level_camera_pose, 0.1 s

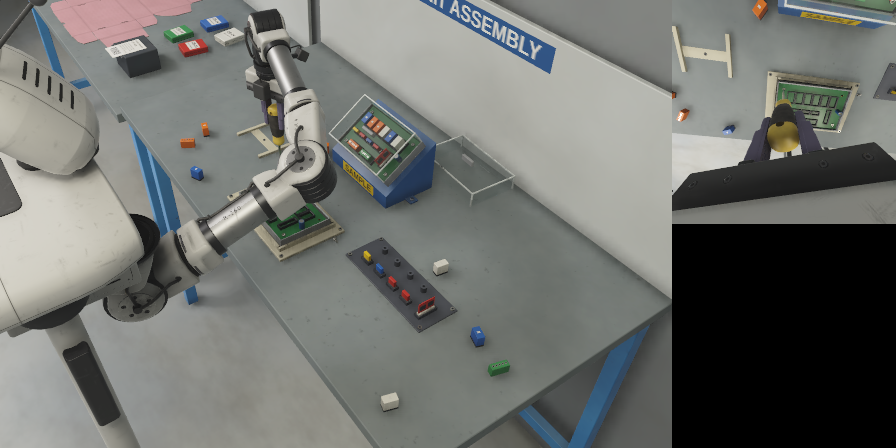R -147 841 1257, 1 100 -1, 80 -1 -59, 31. Base. Camera 1044, -1 68 74, 100 1 0
R463710564501600499580499441031 B500500500

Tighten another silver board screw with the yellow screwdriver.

R464710564501600499599499489022
